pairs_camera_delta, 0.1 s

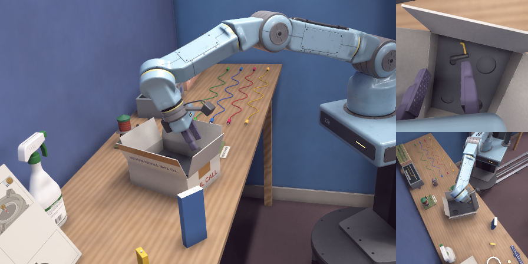R -12 32 1135, 44 82 36, -18 48 -86, 45. Base. Camera 642, -8 -90 -44

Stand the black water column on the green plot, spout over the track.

position x=+3 y=+25 z=+7 rotation rx=-1.0 ry=-0.8 rz=-1.6 | base forward=+0 left=+0 turn_left=+0.0
